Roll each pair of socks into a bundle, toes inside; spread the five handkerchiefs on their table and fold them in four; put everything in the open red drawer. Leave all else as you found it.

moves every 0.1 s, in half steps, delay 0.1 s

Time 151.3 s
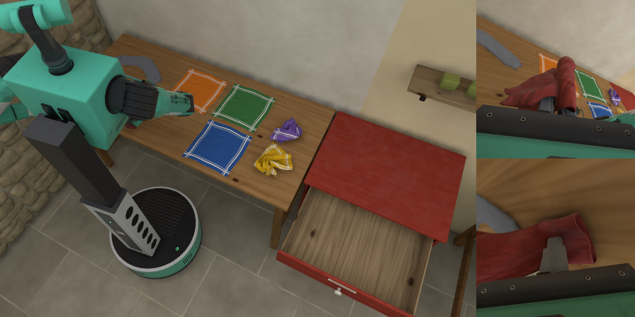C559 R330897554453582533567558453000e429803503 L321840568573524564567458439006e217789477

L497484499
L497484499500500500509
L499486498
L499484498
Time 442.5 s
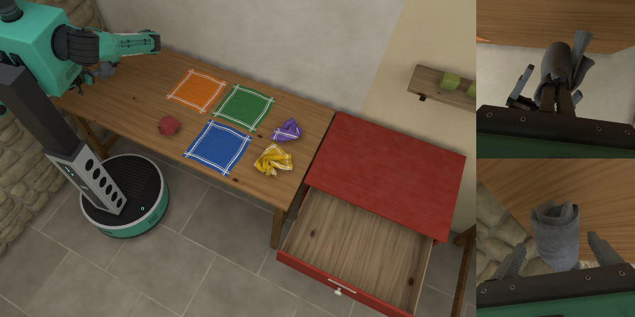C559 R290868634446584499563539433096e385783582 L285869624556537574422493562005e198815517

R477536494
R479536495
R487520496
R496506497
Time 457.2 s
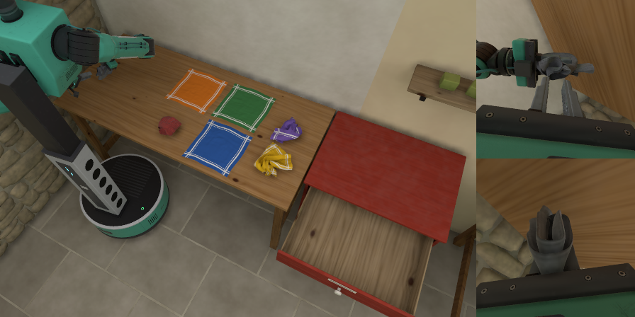C559 R284878634446584498563539433017e377788581 L274862609556537574441580505020e192805500

hold
L498498496
hold
hold
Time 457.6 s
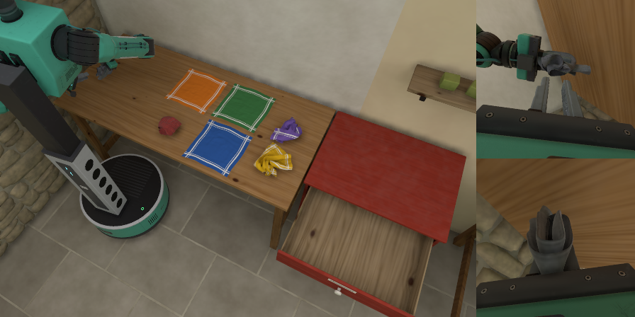C559 R284877634446584498563539433017e377788581 L272860606556537574447585498020e190802498

L505502502508506512500
L508504507518512522497
L509504509520512526500
L509504509520512526500
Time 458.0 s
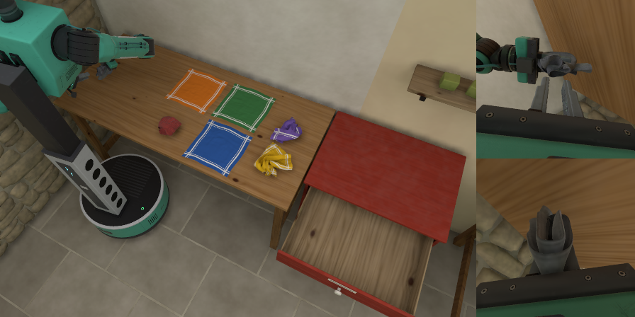C559 R284877634446584498563539433017e377788581 L273861607557537574440580506017e191803499

L509504509520512526500
L509504509520514526500
L509504509521514528500
L510504511521512528500
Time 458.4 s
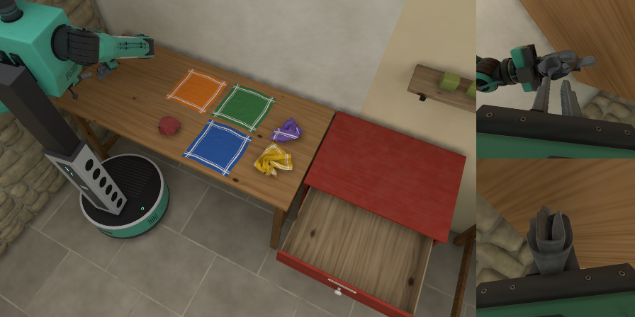C559 R284877634446584498563539433017e377788581 L275862610557537574427564524017e192805502

L512504510520512526500
L511504508520512526497
L509504509520512526497
L509504509520512526500
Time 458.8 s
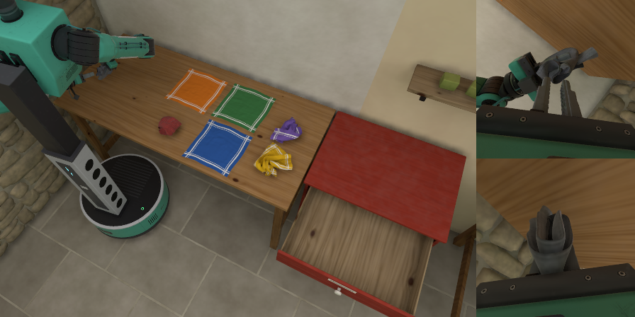C559 R284878634446584498563539433017e377788581 L277863612556537574420546538017e193808504

L509504509518514527500
L509504509518512527500
L508504512521512528500
L510504511520514526500
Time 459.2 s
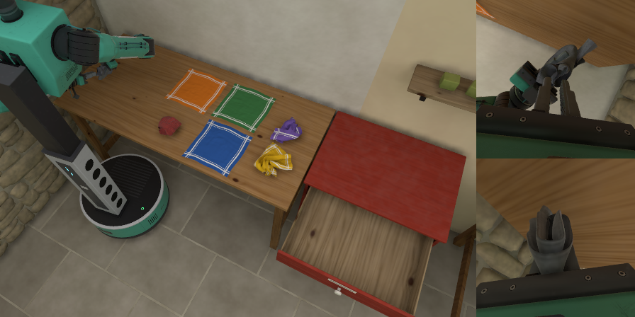C559 R284878634446584498563539433017e377788581 L279865615556537574417520553014e194809508

L509504509520514526500
L509504509519512524500
L506502504512506514500
hold
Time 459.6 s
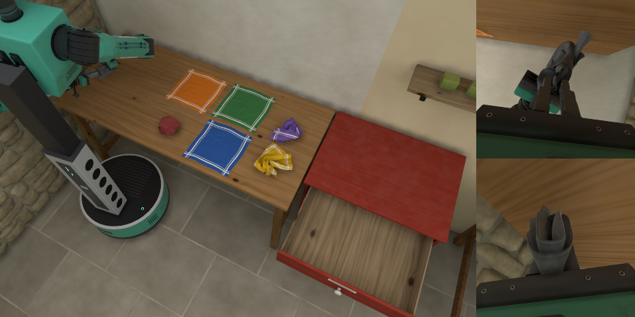C559 R284878634446584498563539433017e377788581 L281866617557537574421498561014e194811511

hold
hold
hold
L500498500
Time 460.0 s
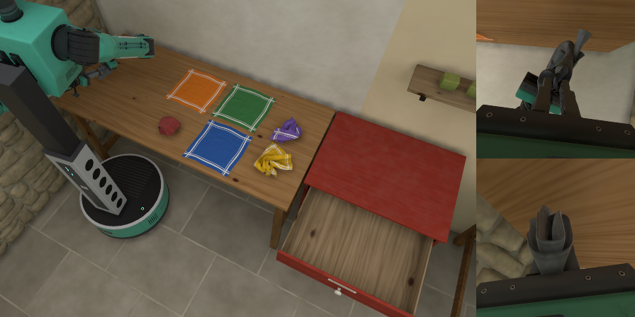C559 R284877634446584498563539433017e377788581 L281866618556537574422493563014e195812511

L505500504
L508504507
L512504510
L512504510
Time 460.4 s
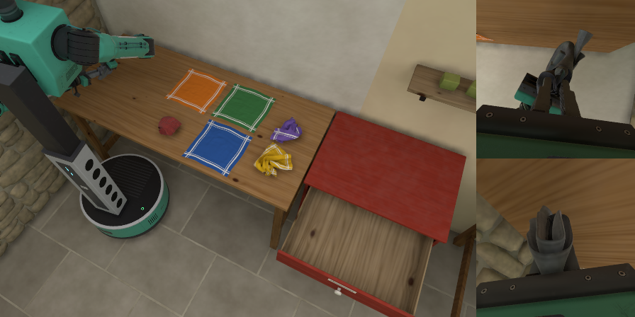C559 R284878634446584498563539433017e377788581 L282867619556537574422493563014e195812512

L510504511
L509504509500500500497
L510504511
L510504511
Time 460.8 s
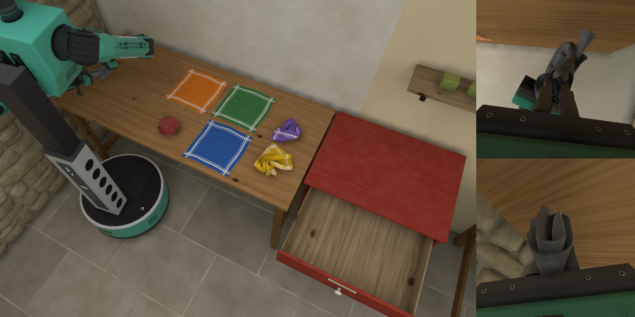C559 R284878634446584498563539433017e377788581 L284868622556537574422493563011e197814515

L510504511
L510504511
L507502505
hold
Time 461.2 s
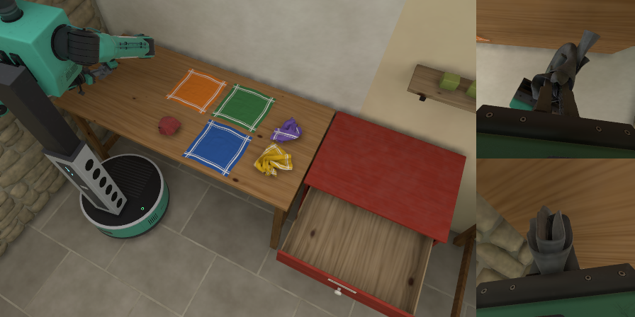C559 R284878634447584498563539433017e377788581 L286869624556537574422493563011e199816518

L503500501501500502503
hold
L503498501500500500496
L500498500500500500493
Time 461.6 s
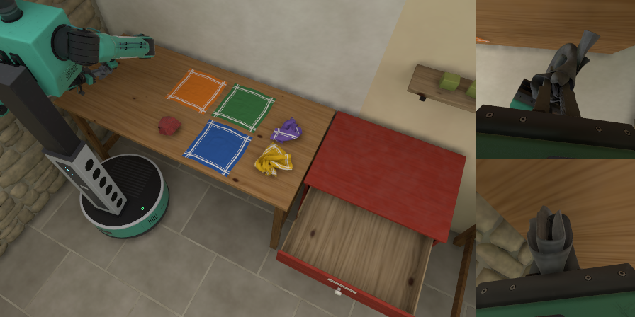C559 R284878634447584499563539433018e377788581 L286870624556537574422492562014e199816518

hold
L502500499500500500497
hold
hold
